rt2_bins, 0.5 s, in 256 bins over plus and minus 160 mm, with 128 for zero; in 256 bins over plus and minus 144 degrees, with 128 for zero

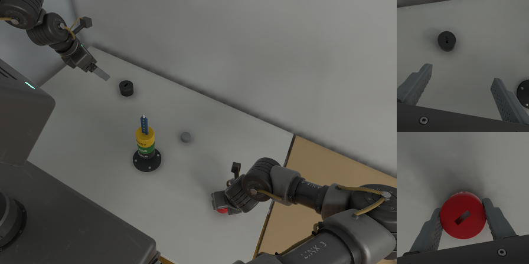R 432 -228 28, 20 17 -97, 64 -77 0, 54. L 541 326 224, 47 -18 -86, -37 -93 0, 84. Base. Camera 63 -226 863, 55 19 -81, 47 -87 11

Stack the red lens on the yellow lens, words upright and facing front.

0 129 139 177 128 128 131 152 128 128 128 128 128 128 59 128 128 128
